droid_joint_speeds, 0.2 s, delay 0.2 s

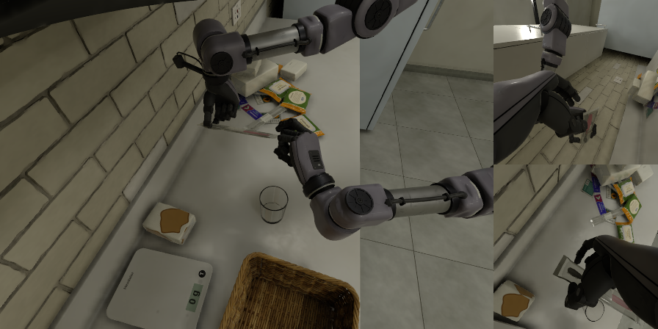R joints 56 -10 31 -5 -88 125, 674 -155 1124, 26 54 -80, -37 -71 -60, 22, tips 15 20 109, 23 72 109, 5 44 66, -12 42 59, -28 39 53. L joints 12 -6 80 95 -74 -120, 513 -48 1156, 51 -78 -36, 26 54 -80, 39, tips 15 -20 125, 23 -74 125, 5 -73 125, -11 -40 66, -27 -37 60. Torso joints 734. Base. Camera 648 361 1587, -8 -63 -77, -99 14 -2

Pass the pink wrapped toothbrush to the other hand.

[0.00, 0.00, 0.00, 0.00, 0.00, 0.00, 0.92, 0.000, 0.000, 0.000, 0.000, 0.000, 0.000, 0.000, 0.000, 0.000, 0.000, 0.000, 0.000, 0.000, 0.000, 0.000, 0.22, -0.11, -0.44, -0.03, 0.05, -0.23, 0.60, 0.000, -0.008, 0.000, 0.000, 0.000, 0.000, 0.000, 0.005, 0.000, 0.000, 0.000, 0.000, 0.000, 0.000, 0.000, 0.000, 0.000, 0.000, 0.00]
